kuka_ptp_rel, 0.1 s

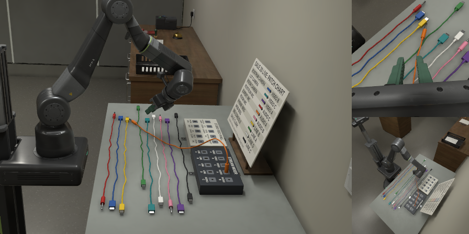R joints -14 40 84 35 86 43, 429 167 981, -53 45 -72, 66 75 -1, 22. Torso joints 475. Base. Camera 369 -1478 1664, 9 91 -39, 100 -8 6

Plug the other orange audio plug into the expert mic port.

PTP_REL {A1 -0.88, A2 -0.15, A3 2.79, A4 4.83, A5 -3.80, A6 1.25}
